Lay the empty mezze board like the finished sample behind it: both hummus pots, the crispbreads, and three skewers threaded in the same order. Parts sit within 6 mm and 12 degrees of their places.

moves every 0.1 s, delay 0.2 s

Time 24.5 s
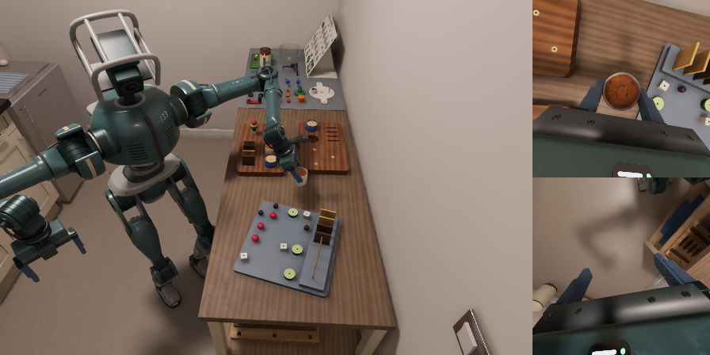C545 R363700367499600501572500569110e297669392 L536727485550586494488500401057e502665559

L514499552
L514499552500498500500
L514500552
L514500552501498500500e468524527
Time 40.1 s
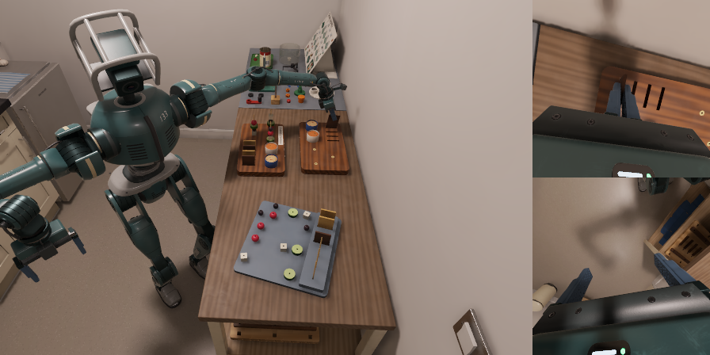C545 R363700367499600500572500569110e297669392 L585734591540592499497501400005e490675580

L496503500499500490500
hold
hold
hold
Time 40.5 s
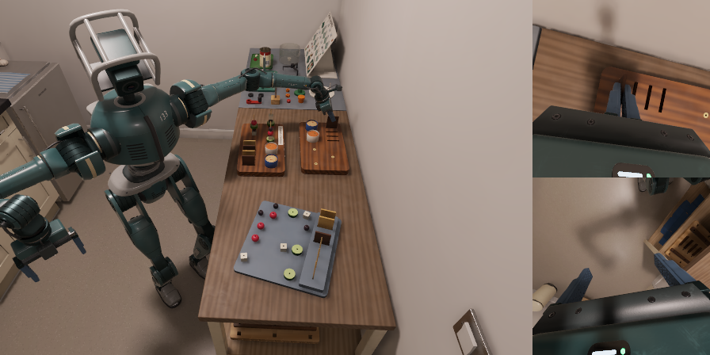C545 R363700367499600500572500569110e297669392 L584736591550587499497501400005e482681587

L500505501
L499510501
L499510500
L500508500
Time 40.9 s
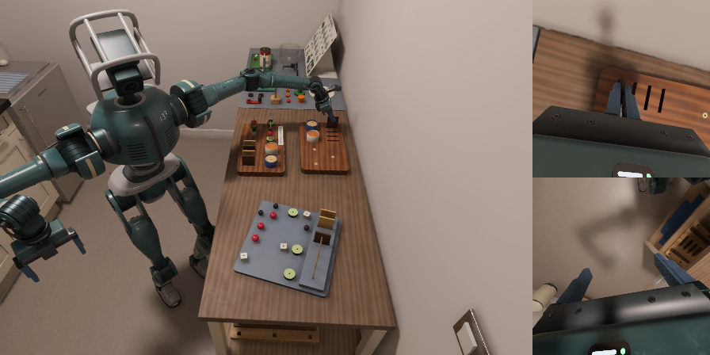C545 R363700367499600500572500569110e297669392 L584736591550586499497500400005e482681587

L500504500
hold
hold
L500501500500500501513
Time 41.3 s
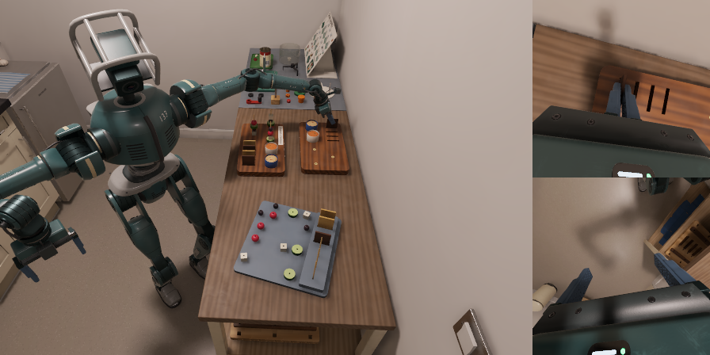C545 R363700367499600500572500569110e297669392 L584740591551586499497501400005e482681587

hold
L500501500500500500500
hold
L500494500
L500485499
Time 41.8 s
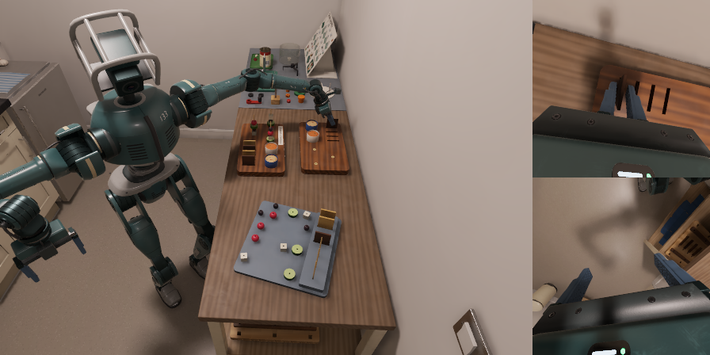C545 R363700367499600500572500569110e297669392 L584740591550587499497501400018e483681587

L500476499
L499470499
L498470491
L496475477500501500500
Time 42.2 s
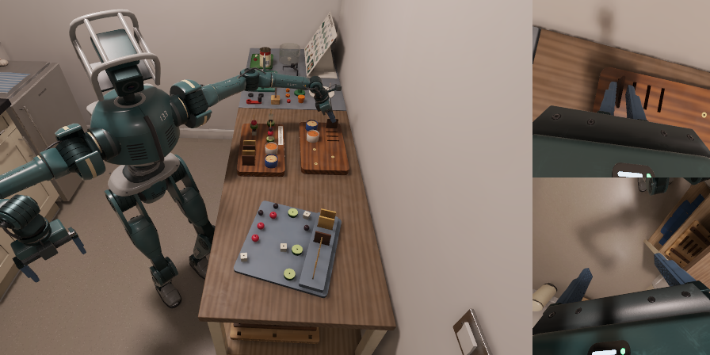C545 R363700367499600500572500569110e297669392 L584734590550586499497500400018e482681587

L494480463500502500504
L492485454500503500500
L491488450500503500500
L491490448500503500500
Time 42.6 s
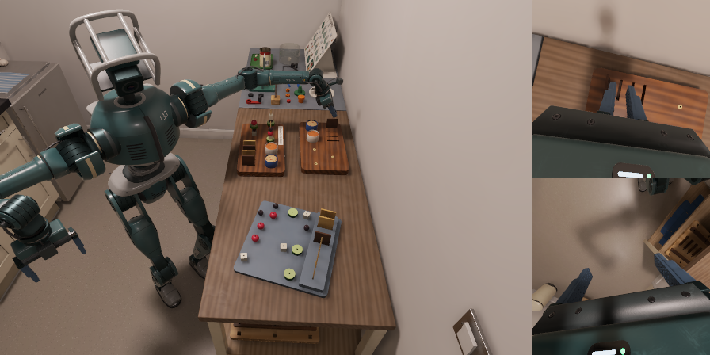C545 R363700367499600500572500569110e297669392 L582723581550586498495500400022e480680589

L491493447500503500500
L491496447500503500500
L491499447500503501500
L491502448500503501500
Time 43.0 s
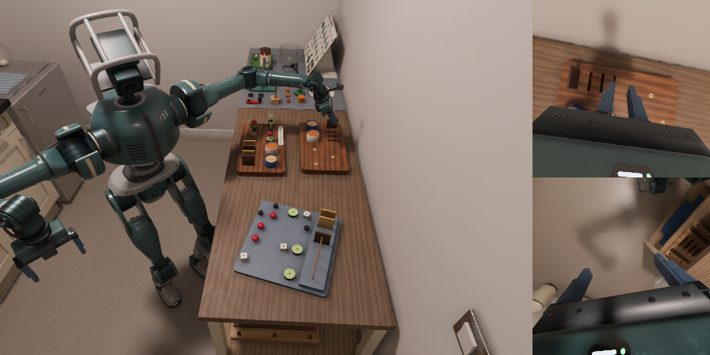C545 R363700367499600500572500569110e297669392 L579718559551586496491501400022e481679588

L491503448500503500500
L491503447499503500500
L491504447499503500500
L491504448500503500500
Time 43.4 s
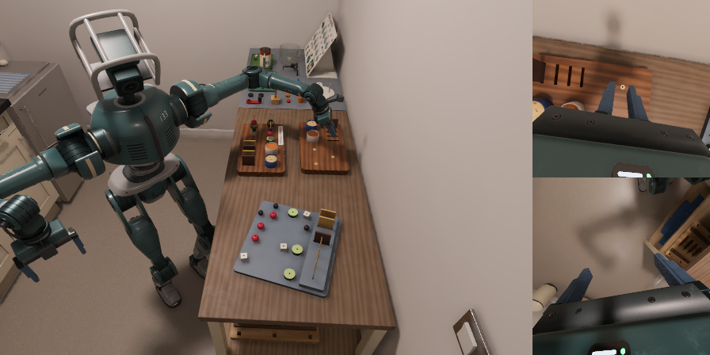C545 R363700367499600500572500569110e297669392 L575719536550586494487501401022e487676583

L491503447500503500500e518489475
L491503448500503500500e518487472
L491503448500503500500e518487470
L491503447e517487467
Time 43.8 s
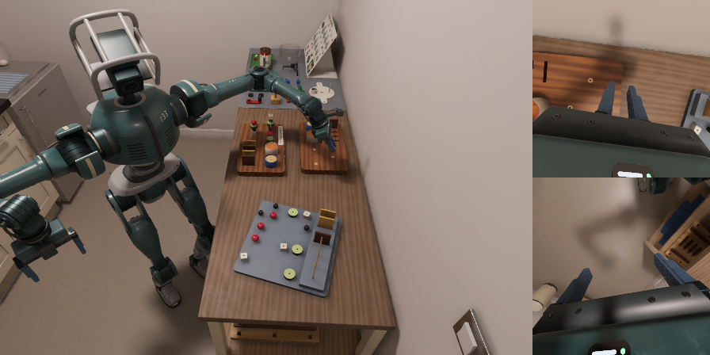C545 R363700367499600500572500569110e297669392 L571720512550586492482501402022e494672574

L491503447499503500500
L491502448499503500500
L491503448500503501500
L491504447500503500500
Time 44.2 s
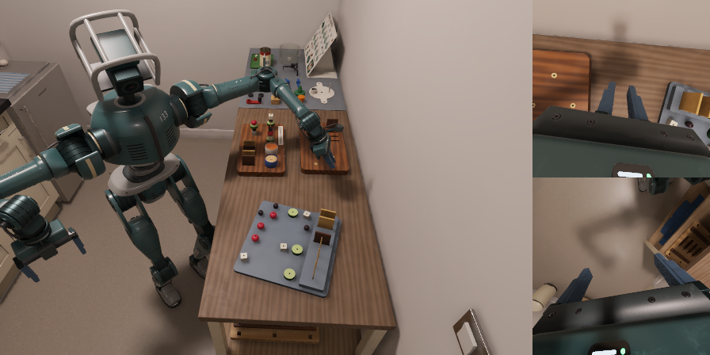C545 R363700367499600501572500569110e297669392 L567722489550586490478501402022e502666560

L491503447500503500500
L491502448500503500500
L491504448500503500500
L491507449499503500500
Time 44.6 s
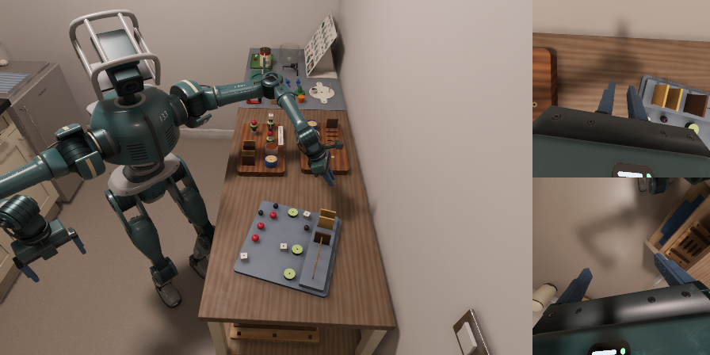C545 R363700367499600500572500569110e297669392 L563723469549586488475500403022e507664541

L493509458e499502463
L495513475500501500500e498501476
L498512488e499503486
L500506496
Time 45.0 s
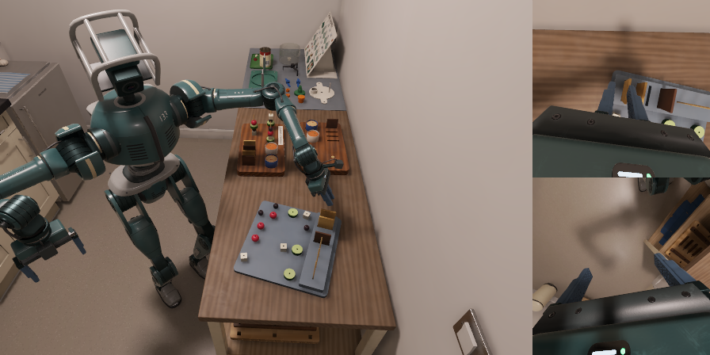C545 R363700367499600500572500569110e297669392 L559726445548587485471500404022e508664523

L500501499
hold
hold
L500506501
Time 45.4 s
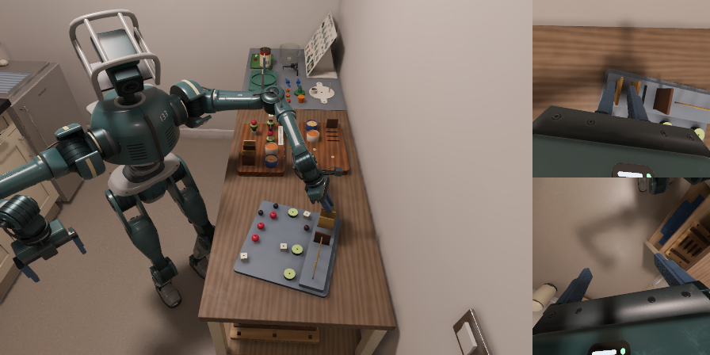C545 R363700367499600501572500569110e297669392 L559729442548587485470500404022e507665519

L501512501500501500497
L501515500
L500515500
L499514500500500499497
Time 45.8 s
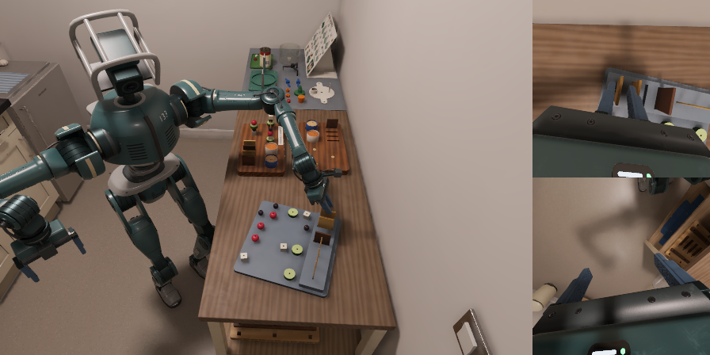C545 R363700367499600500572500569110e297669392 L559731442548587485470500405020e507666519

L500513500
L500508500
hold
hold
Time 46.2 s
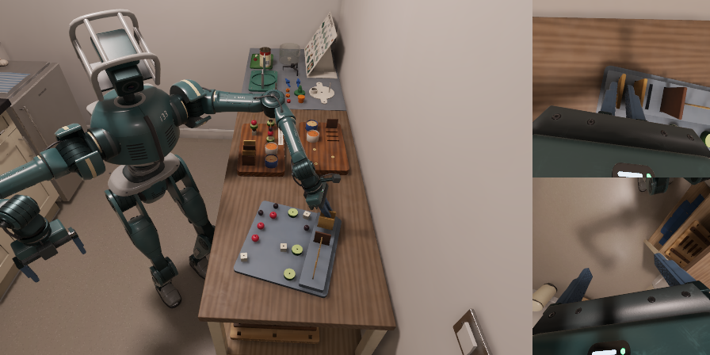C545 R363700367499600500572500569110e297669392 L559738442548586485470500405016e508669518

L500500500500500500497
hold
L500500500500500500497
hold
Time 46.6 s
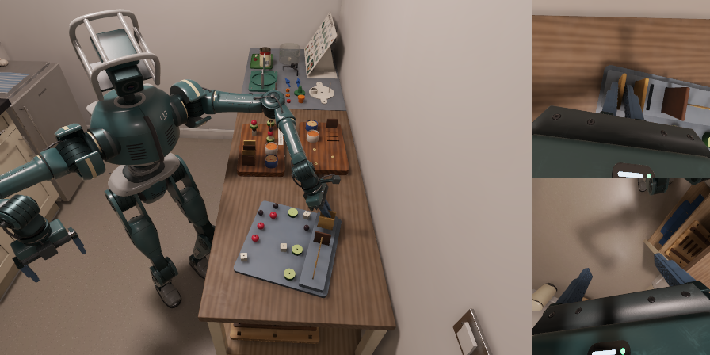C545 R363700367499600500572500569110e297669392 L559738442548586485470500405013e508669518

L500500500500500500497
hold
hold
hold
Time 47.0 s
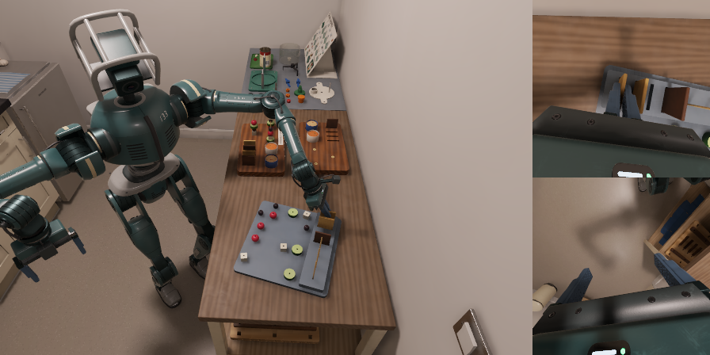C545 R363700367499600500572500569110e297669392 L559738442548586485470500405006e508669518

hold
hold
hold
hold
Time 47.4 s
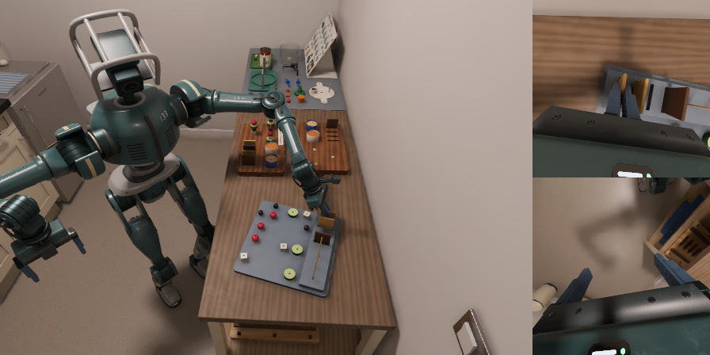C545 R363700367499600500572500569110e297669392 L559738442548586485470500405005e508669518

hold
L500491500
L500483501
L501478505
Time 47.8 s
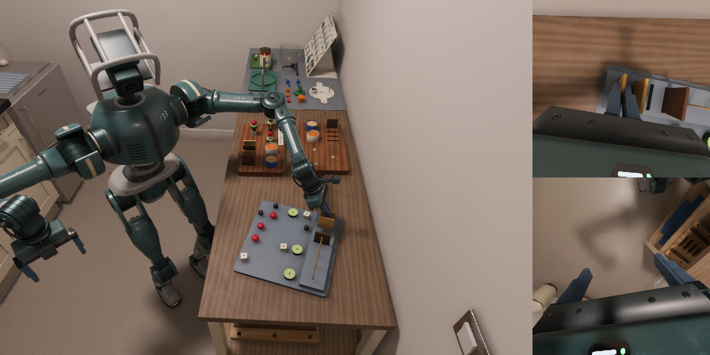C545 R363700367499600500572500569110e297669392 L559738442548586485470501405005e508669518

L502478512500499501500
L505479528500498501500
L507481541500497501500
L508485550500497501500
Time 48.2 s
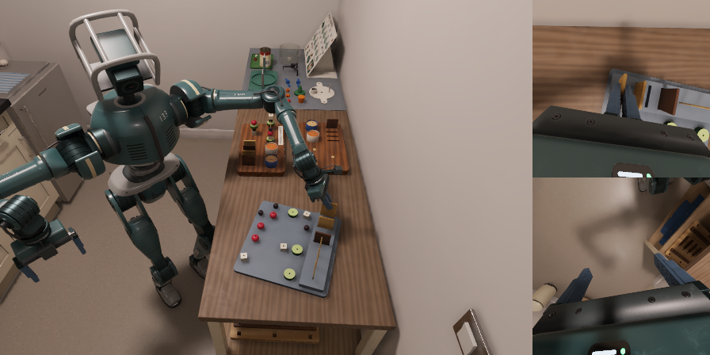C545 R363700367499600501572500569110e297669392 L559729446548587485470500404005e508666521

L508488552500497502500
L509493554501497502500e493498544
L509496553501497501500
L508499554500497501500
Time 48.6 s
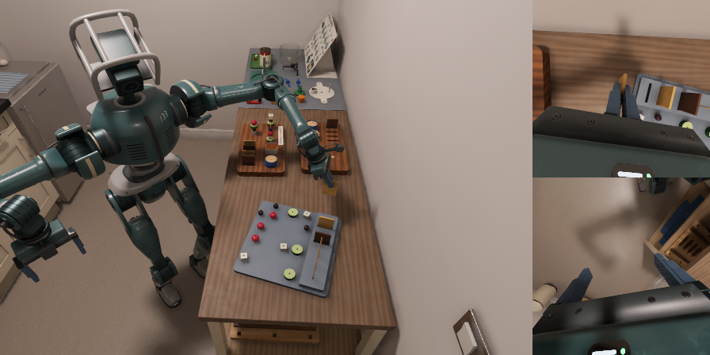C545 R363700367499600501572500569110e297669392 L563722468547587487475500403005e507664540

L509500555500497501500
L509500554501497502500
L509500554501497502500
L509500553500497501500
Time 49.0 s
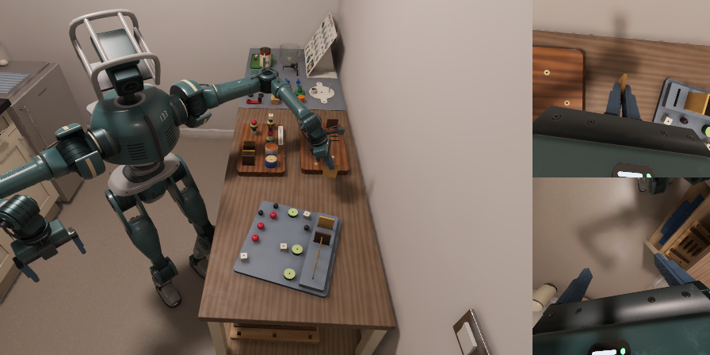C545 R363700367499600501572500569110e297669392 L567722492546588490479500402005e502666558

L509500554500496501500
L509500554501496501500
L509500554501497501500
L509500554500497501500
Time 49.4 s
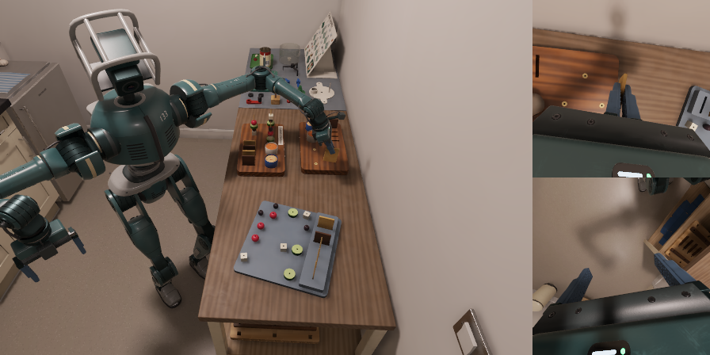C545 R363700367499600501572500569110e297669392 L571722515545589492484500401005e495671572

L509500554500497501500
L509501554501497501500
L509502554501496502500
L508503554500496502500e490508508
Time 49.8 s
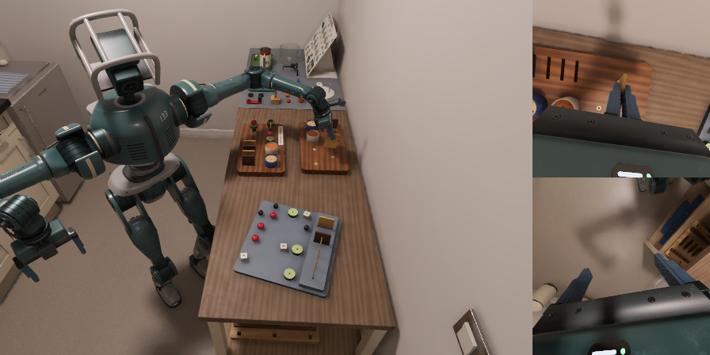C545 R363700367499600501572500569110e297669392 L574722539543590495488500401005e488675582

L508505553500497501500e492508507
L509508553501497501500e493505505
L509511550501497501500e498503501
L506516538e499501501
